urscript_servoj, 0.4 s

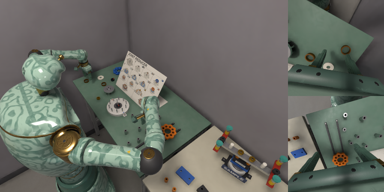R joints 107 54 -101 112 -118 102 -154, 446 -251 163, 0 0 -100, 0 100 0, 110. L joints 62 85 -69 100 112 -93 -124, 392 503 71, 0 0 -100, -22 98 0, 60. Torso joints 337. Base. Camera 85 -696 1002, 42 57 -71, 81 -59 0
servoj([1.8621, 0.9448, -1.7706, 1.9613, -2.0539, 1.7801, -2.6917]) # right
rq_move(0) # right
servoj([1.0904, 1.4820, -1.2041, 1.7537, 1.9610, -1.6183, -2.1676]) # left
rq_move(116) # left
set_torso([0.337])
set_base([0.000, 0.000, 0.0000])

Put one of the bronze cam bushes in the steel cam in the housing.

servoj([1.8620, 0.9440, -1.7711, 1.9599, -2.0541, 1.7804, -2.6925]) # right
servoj([1.0510, 1.5086, -1.2077, 1.6283, 1.9645, -1.5433, -2.2915]) # left
set_base([0.000, 0.000, 0.0002])
